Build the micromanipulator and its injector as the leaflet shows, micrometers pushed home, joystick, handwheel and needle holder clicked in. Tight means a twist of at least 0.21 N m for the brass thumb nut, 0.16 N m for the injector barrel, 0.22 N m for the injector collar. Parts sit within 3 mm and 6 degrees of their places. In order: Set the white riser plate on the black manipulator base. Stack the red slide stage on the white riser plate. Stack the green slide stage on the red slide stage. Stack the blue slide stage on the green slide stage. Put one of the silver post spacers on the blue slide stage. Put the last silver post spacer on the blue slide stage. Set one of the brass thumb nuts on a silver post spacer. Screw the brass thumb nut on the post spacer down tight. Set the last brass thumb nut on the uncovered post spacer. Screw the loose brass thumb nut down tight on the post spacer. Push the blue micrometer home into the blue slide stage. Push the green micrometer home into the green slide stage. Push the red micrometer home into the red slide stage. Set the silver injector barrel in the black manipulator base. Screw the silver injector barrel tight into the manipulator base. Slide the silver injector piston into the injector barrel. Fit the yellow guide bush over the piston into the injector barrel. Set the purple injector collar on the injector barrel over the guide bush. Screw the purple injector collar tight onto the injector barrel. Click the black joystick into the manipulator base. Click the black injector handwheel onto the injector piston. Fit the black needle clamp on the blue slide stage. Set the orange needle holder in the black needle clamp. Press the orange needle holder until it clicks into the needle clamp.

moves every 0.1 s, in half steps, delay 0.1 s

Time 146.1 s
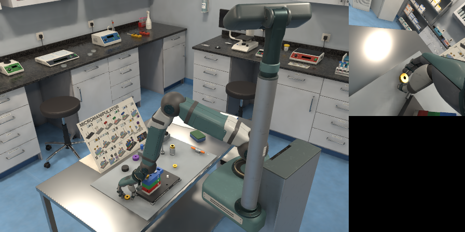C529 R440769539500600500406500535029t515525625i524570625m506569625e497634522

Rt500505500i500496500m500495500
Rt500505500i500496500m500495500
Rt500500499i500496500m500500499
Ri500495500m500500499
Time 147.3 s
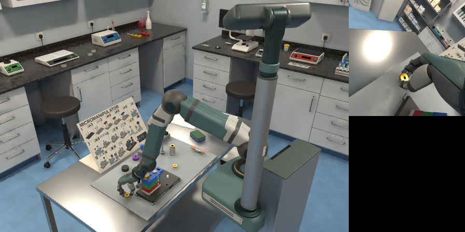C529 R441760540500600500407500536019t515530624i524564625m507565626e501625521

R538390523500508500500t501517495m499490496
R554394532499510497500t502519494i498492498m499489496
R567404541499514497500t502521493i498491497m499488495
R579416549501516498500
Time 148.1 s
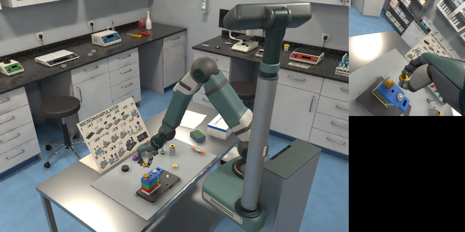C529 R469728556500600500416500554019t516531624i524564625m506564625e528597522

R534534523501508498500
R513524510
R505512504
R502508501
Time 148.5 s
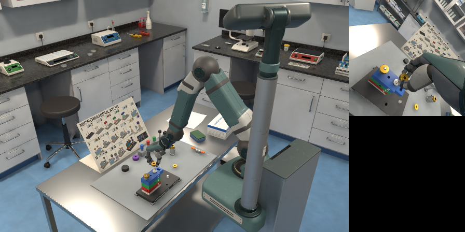C529 R473734558500600500418500557019t516531624i524564625m506564625e526599526

Rt501520493
R499502502
hold
hold
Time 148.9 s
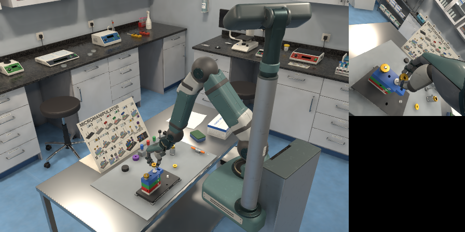C529 R473734558500600500418500557019t516531624i524564625m506565625e526600526

hold
R500508500
R503516499502500501500
R502518501
R500514500
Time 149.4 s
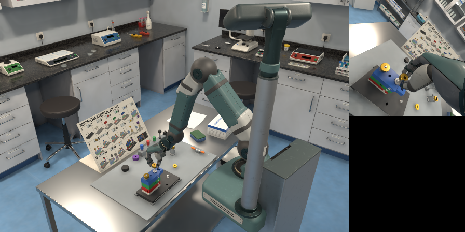C529 R474737558500600501418500557019t516531624i524564625m506565625e524602527

R500508500500500500500
Rt500520494
hold
hold
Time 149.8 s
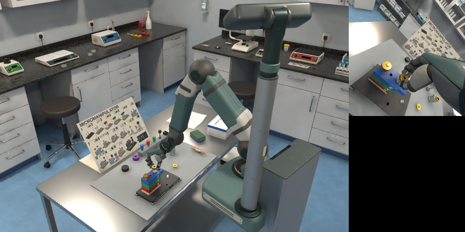C529 R473738558500600501418500557019t515531624i524564625m505565625e524602528

R500506500
R500512500
R500514500
R500510500
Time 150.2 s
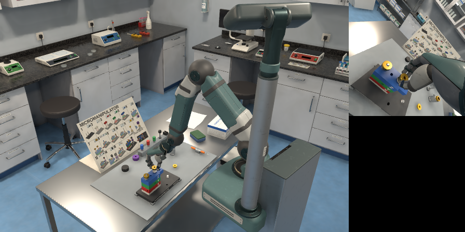C529 R473740558500600501418500557019t515531625i524564625m505565625e522604529

R502506501
hold
hold
Rt500510497i499496499m500494498
Rt500501500i500500501m500500501
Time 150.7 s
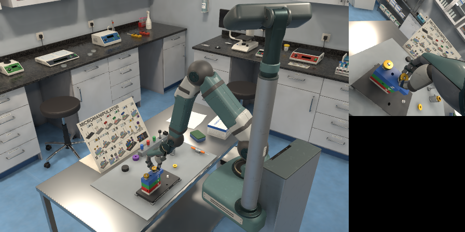C529 R473740558500600501418499557020t515530625i524565625m505565625e522604529

Rt500498500i500502500m500502500
Rt500496500i500504500m500504500
Rt500488499i500510499m500510499
Rt500477499i500522500m500523499
Rt500476500i500524500m501523500
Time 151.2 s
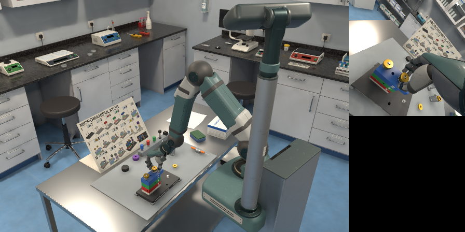C529 R474741558500600501418500557054t515513624i524582625m505582625e522604529

Ri500515500
Rt500493500m501506500
hold
R488500508
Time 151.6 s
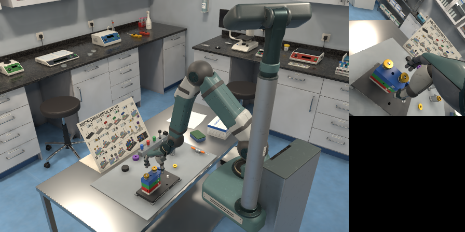C529 R473741558500600501418500557075t515502624i524592625m507592625e522604529

R471498522498502499500
R453498519498500499500
R444498500500494500500
R444500498502492501500
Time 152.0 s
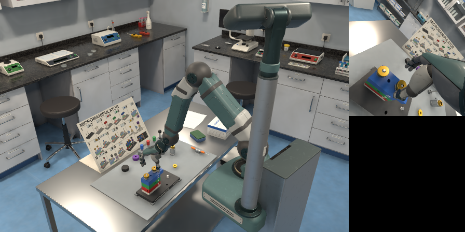C529 R464741560500600500416501555079t515498624i524592625m507592625e519606529

R450500520502498501500
R471500544500504500500t500506501
R505500554500510500500t497507501
R535500541500510500500t493505500
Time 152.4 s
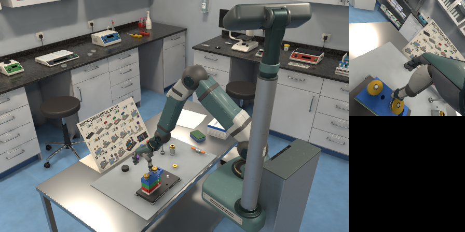C529 R460741568501600500418501557073t520504625i524592625m507592625e518609532

R553498514501508503500t493501499
R545500482502502501500t497498499
R525500456500496500500t500496500
R495500450500490500500t502495500
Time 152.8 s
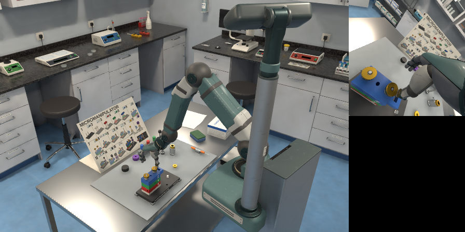C529 R468741564500600500419500559074t509503624i524592625m507592625e521607531

R465500459500488500500t506495500
R450500485500492500500t508499501
R451500518t508503501
R472500545500506500500t504505501
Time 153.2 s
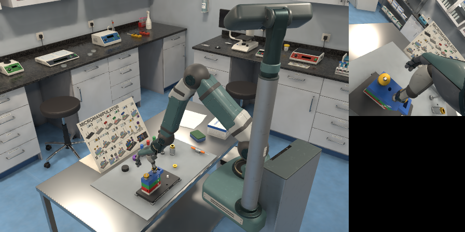C529 R460741562500600500416500554081t518496624i524592625m507592625e518608529

R503500555500510500500t500507501
R532500542500510500500t495507501
R550502515500508500500
R547502481500502500500t491498499
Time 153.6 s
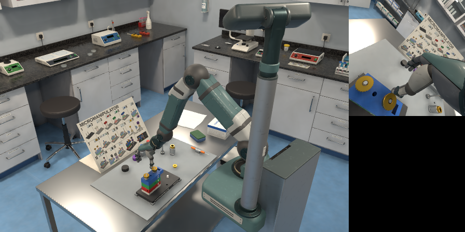C529 R464741570500600500420500560067t520510625i524592625m507592625e520608533

R528502453500494500500t493493499
R499502445500490500500t498489499
R467500456500488500500t504490499
R450500485500492500500t508495500
